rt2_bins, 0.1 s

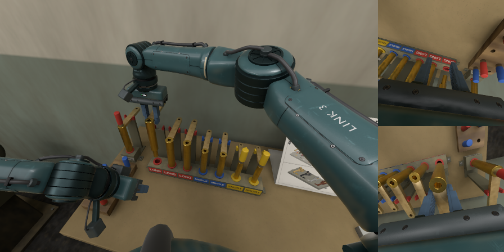R 559 42 250, 0 1 -100, 38 93 1, 24. L 373 96 147, 37 -33 -87, 46 88 -14, 37. Base. Camera 115 -13 576, 76 -13 -64, -16 -99 0

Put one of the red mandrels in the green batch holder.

0 128 128 125 128 128 128 255 131 141 131 141 140 135 169 128 128 128
